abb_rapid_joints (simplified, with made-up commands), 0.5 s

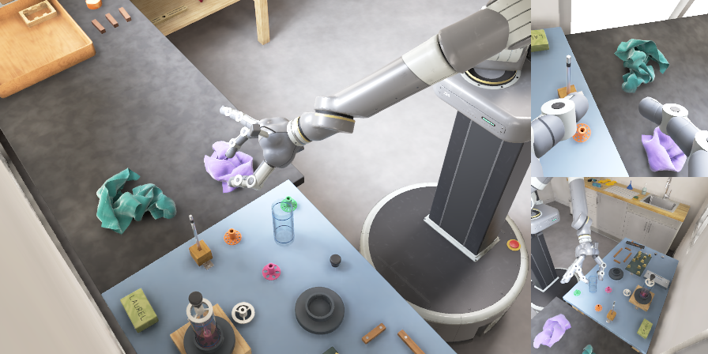R joints -39 43 -57 116 23 -6 101, 696 -207 1119, 58 -55 -60, -53 -81 24, 49, tips 0 -43 176, 30 125 156, 0 29 178, -30 125 156. Torso joints 872. Base. Camera 1152 559 2192, -35 -51 -79, -77 63 -6
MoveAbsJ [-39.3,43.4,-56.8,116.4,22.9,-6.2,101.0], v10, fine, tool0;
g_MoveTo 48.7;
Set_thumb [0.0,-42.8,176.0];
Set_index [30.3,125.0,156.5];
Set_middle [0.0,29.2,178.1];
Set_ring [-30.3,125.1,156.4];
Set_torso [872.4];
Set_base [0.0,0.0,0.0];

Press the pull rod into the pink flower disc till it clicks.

MoveAbsJ [-12.1,36.3,-30.2,109.0,-4.4,-8.5,110.0], v300, fine, tool0;
g_MoveTo 27.8;
Set_thumb [0.0,-32.4,176.0];
Set_index [30.3,124.9,157.6];
Set_middle [0.0,25.8,177.9];
Set_ring [-30.3,124.9,157.6];
